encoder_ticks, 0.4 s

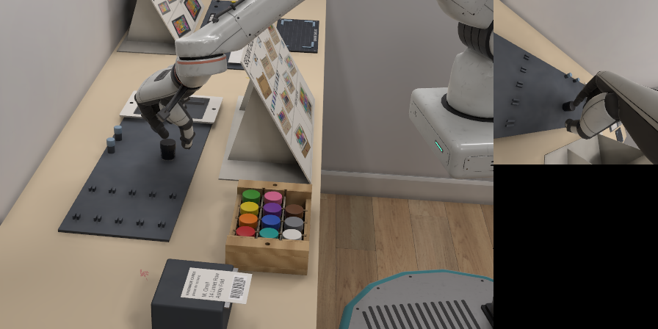R joints -17 47 75 -72 79 56, 732 30 81, -25 -30 -92, 70 -71 4, 23, tips 21 36 177, 21 98 178, 9 62 106, -14 57 94, -30 56 84. Torso joints 523. Base. Camera 801 1549 859, -13 -86 -49, -99 13 2
1858,2580,2901,1226,2947,2689,23,21,36,177,21,98,178,9,62,106,-14,57,94,-30,56,84,523,0,0,2048

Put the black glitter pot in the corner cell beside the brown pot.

1883,2608,2870,1200,2949,2662,23,21,36,177,21,98,178,9,62,105,-14,57,94,-30,56,84,524,0,0,2048
